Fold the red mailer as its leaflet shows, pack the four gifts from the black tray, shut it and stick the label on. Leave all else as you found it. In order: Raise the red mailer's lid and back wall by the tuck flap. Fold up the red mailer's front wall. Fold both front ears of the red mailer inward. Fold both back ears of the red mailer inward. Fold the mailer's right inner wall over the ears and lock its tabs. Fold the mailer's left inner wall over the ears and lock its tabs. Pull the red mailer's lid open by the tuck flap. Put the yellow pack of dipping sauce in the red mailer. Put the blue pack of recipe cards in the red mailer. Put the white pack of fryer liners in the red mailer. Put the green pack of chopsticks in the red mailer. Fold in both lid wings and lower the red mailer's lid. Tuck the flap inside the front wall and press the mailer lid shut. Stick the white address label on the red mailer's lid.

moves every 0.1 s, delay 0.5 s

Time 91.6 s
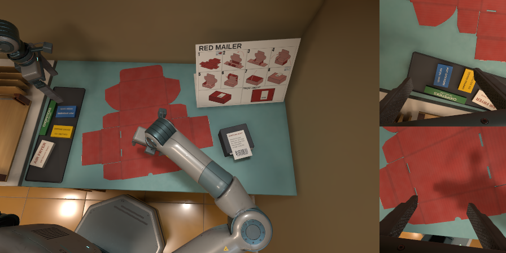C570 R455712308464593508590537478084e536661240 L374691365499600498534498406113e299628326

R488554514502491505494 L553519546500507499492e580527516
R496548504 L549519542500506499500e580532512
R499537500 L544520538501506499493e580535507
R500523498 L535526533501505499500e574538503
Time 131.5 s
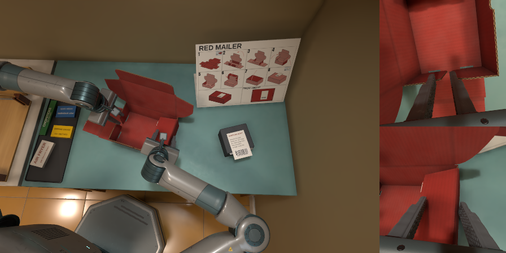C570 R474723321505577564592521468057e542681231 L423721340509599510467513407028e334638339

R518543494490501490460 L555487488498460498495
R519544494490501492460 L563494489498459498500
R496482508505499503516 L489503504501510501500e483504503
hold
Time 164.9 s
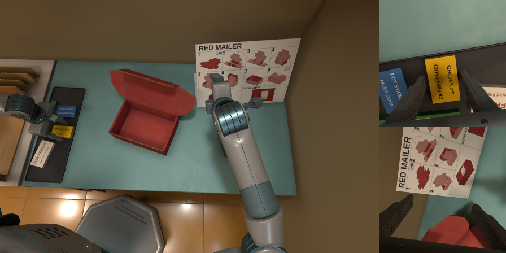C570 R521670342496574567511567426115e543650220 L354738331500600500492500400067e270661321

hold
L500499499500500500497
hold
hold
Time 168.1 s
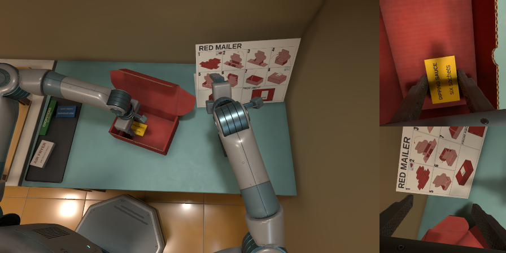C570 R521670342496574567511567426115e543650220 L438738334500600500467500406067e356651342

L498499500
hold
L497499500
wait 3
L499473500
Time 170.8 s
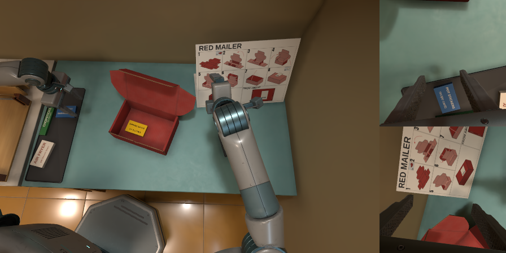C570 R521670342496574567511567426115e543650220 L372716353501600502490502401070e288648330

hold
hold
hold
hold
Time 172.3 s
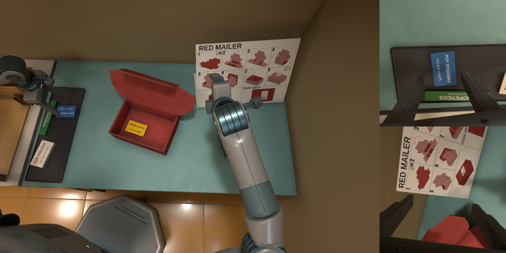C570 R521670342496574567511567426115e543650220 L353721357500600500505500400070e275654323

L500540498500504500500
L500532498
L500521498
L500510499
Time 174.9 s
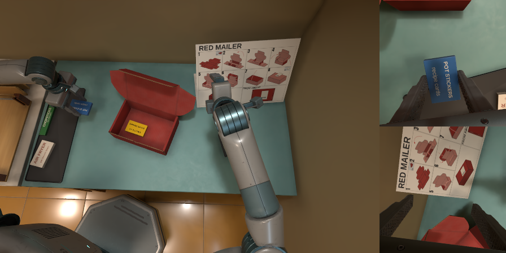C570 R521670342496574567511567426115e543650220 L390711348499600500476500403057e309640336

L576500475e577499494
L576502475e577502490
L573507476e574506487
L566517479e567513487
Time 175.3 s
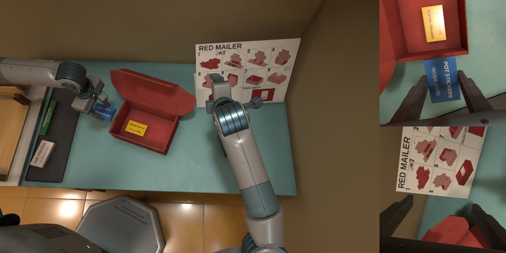C570 R521670342496574567511567426115e543650220 L414709341499600500468500405057e329636338

L546535485e549522493
L525552492e530531501
L508564497e515537507
L501564500e509536508
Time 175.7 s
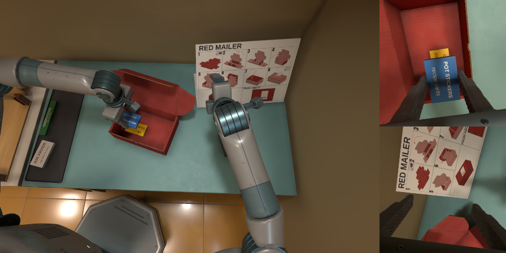C570 R521670342496574567511567426115e543650220 L444709331499600500466499406057e363635335

L498549500
L499529499500500500512
L499512499
hold
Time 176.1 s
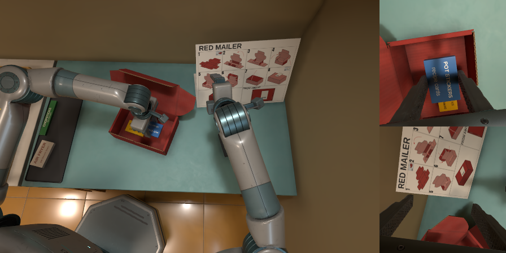C570 R521670342496574567511567426115e543650220 L460719326499600500466500406057e376641333

hold
hold
hold
hold
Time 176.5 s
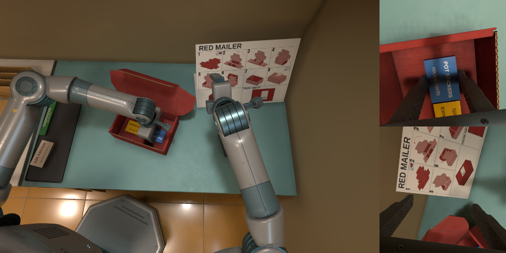C570 R521670342496574567511567426115e543650220 L460738326500600500466500406069e378651335

L498499500
L497499500
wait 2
L498499500
hold
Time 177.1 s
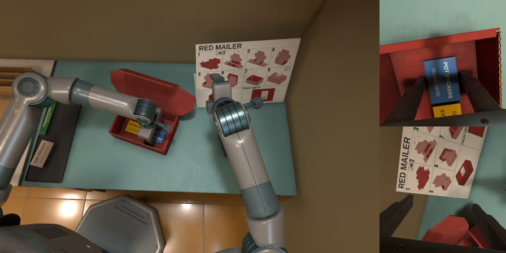C570 R521670342496574567511567426115e543650220 L460739326500600500466500406069e378651335

hold
L499474500
L499448500
L500427500e495462490
L496425500
L485434503501500499500
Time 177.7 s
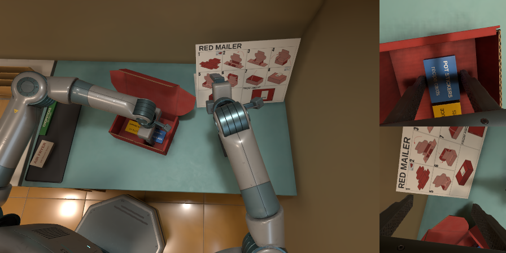C570 R521670342496574567511567426115e543650220 L460739326500600500466500406069e378651335

L469447509
L450468515e452484508
L437487520501500500500e441493512
L429500521501500500500e434498512
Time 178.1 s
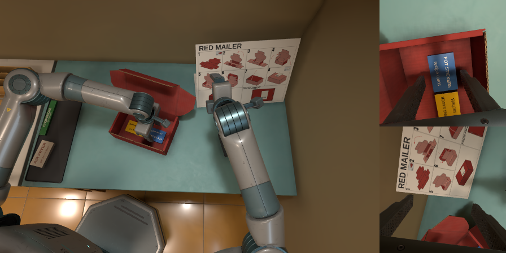C570 R521670342496574567511567426115e543650220 L460722327500600500466500406069e375640333

L428503521502499500500
L426504518501497501500
L425505514501494502500
L424506509499489503500e434507499
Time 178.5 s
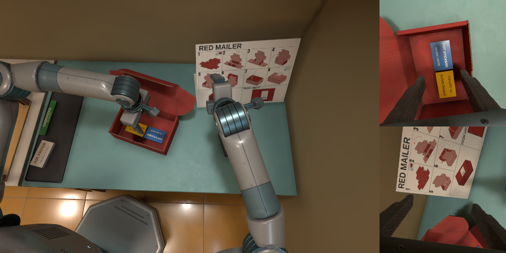C570 R521670342496574567511567426115e543650220 L449705330501600501466501406069e360633335

L424507503499484504500e437505495
L424509494497477505500e441504491
L425510486496471507500
L427511478495466508500
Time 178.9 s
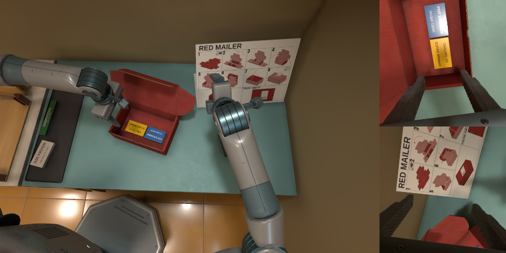C570 R521670342496574567511567426115e543650220 L424706338501600503468503405069e335634338

L431510472494462509500
L435510467493460509500e455508485
L438510465493458510500e455508483
L441511463493458510500e455510481
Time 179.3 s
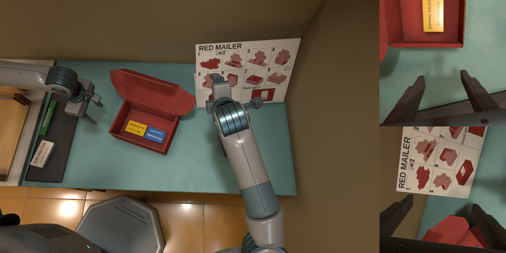C570 R521670342496574567511567426115e543650220 L400709339498600502484501401069e317635336

L442510463493458510500e453515479
L443510463493458510500e451520476
L443510463493458510500e446526471
L444510462492458510500e444532466
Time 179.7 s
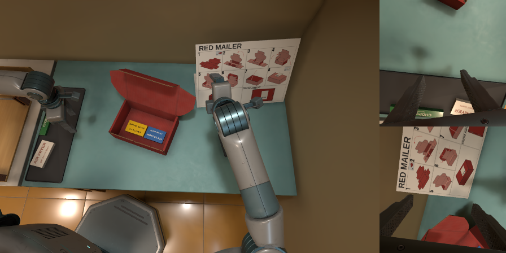C570 R521670342496574567511567426115e543650220 L376713331490599492528495404069e298638331

L448510465493460509500e446536463
L464506475495472507500
L482503487
L495500496499496502500
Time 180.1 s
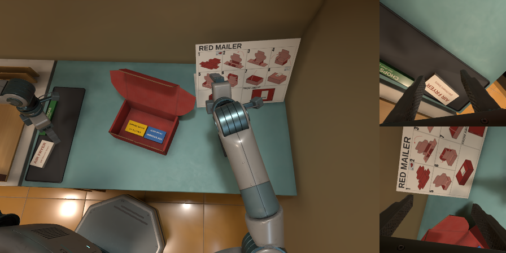C570 R521670342496574567511567426115e543650220 L353717317487596476576495435069e275645320

hold
hold
hold
hold
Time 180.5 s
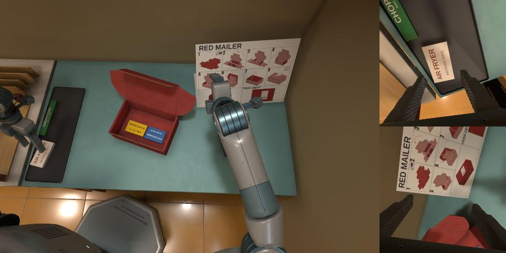C570 R520669342496574567511567426115e543650220 L336721306491593465596499473069e260656310

hold
L501499499
hold
hold
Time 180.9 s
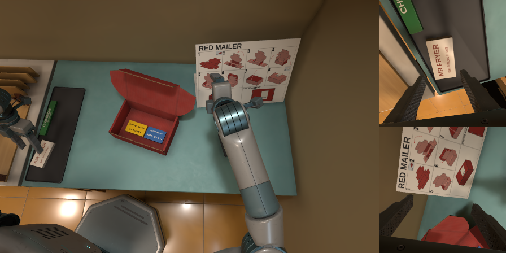C570 R521670342496574567511567426115e543650220 L336721306490593464597500474069e260656310

hold
L501513500
L501528502
L502539504e504517509
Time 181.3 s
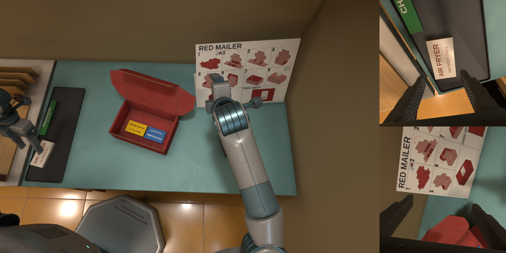C570 R521670342496574567511567426115e543650220 L336721306490593464597500474069e260656310

L501539504
L501532503
L500522501
hold
L500503499
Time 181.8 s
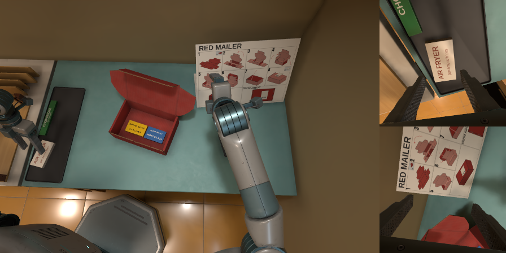C570 R521670342496574567511567426115e543650220 L336727307490593464597500474069e261658312

L500501499
L500501499500500500486
hold
hold
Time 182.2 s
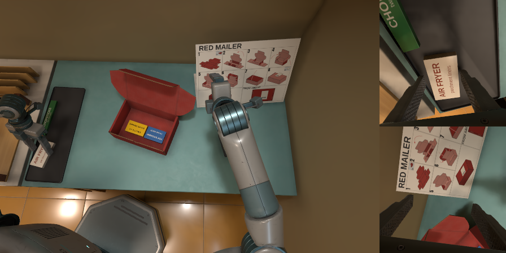C570 R521670342496574567511567426115e543650220 L337737308490593464597500474069e261662313

hold
hold
hold
L500499499500500500497
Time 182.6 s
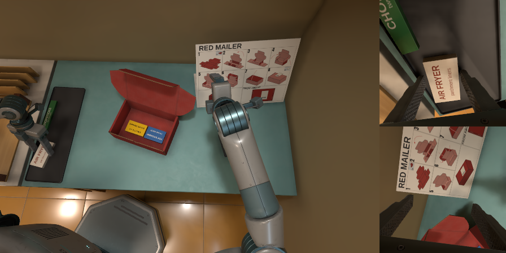C570 R521670342496574567511567426115e543650220 L337738308490593464597500474069e262662314

hold
hold
hold
L501472500
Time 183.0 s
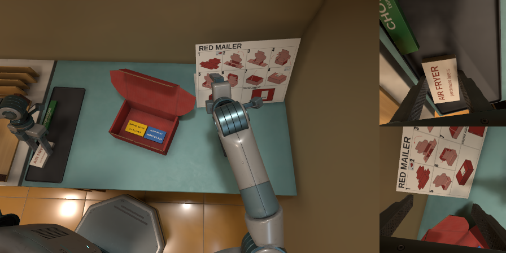C570 R521670342496574567511567426115e543650220 L337738308490593464597500474057e262662313

L505448503500504500500
L519438511500515499500
L535448520500528500500
L548465528500539500500
L555478533500543501500
L557485534500545500500
L557487535500545500500e584477533
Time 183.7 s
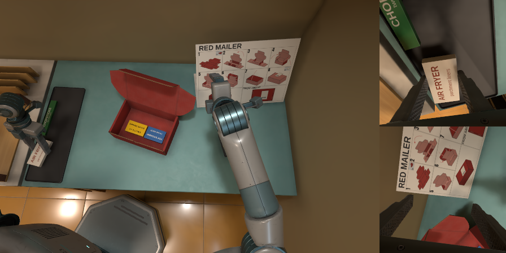C570 R520670342496574567511567426115e543650220 L337728309489593464596500472057e264657314

L558488535500545499500e580482525
L560488536500545499500e578487520
L563489535501545499500e576486513
L567489533501544499500e577479505
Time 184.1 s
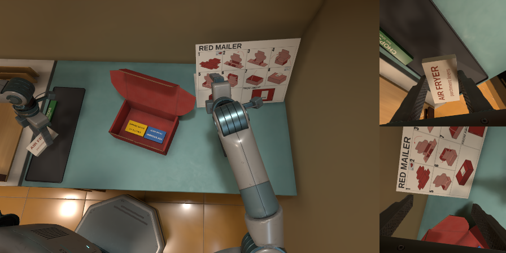C570 R521670342496575567511567426115e543650220 L354716319474593472574500433057e291644330

L571490526501539500500e576482501
L575490519501534500500e575490499
L577493510501527499500e574498497
L577495502501520499500e574502494
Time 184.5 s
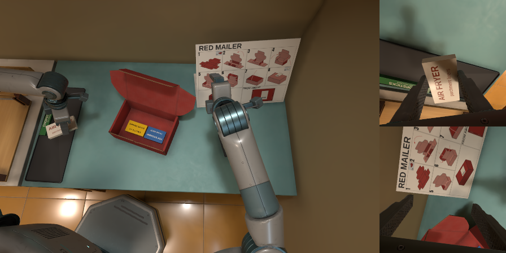C570 R521670342496574567511567426115e543650220 L372712330465593486534499406057e311639336

L576498492501513499500e574504490
L576500485e574505485
L574503480e574508481
L570508479e570513479
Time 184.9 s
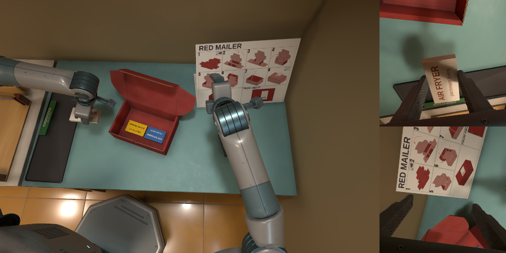C570 R521670342496574567511567426115e543650220 L397709339462592504486499401057e338633337

L554525483501500499500e556522485
L536544489e540530493
L517559496
L506561499
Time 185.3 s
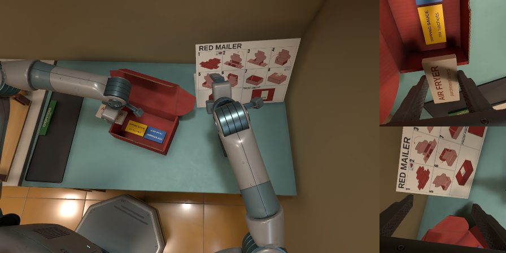C570 R521670342496574567511567426115e543650220 L428708337464592512467499406057e371634332

L500547500
L499529500501500499513
L499512499
hold
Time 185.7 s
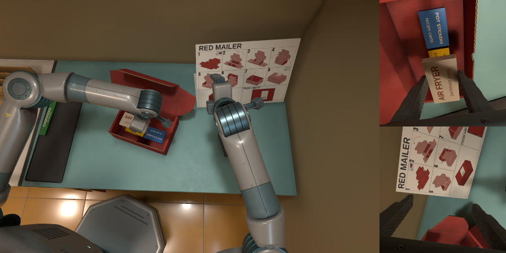C570 R521670342496574567511567426115e543650220 L446718331464592512466499406057e387643328

hold
hold
hold
hold
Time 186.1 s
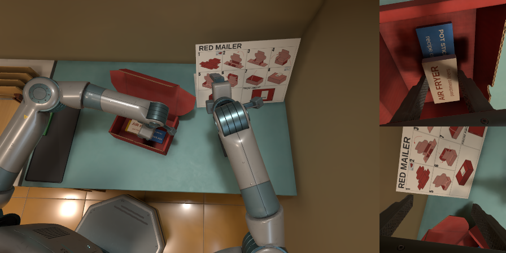C570 R521670342496574567511567426115e543650220 L447733331464592512466500406068e389650330

L498499500
hold
L498499501
hold
hold
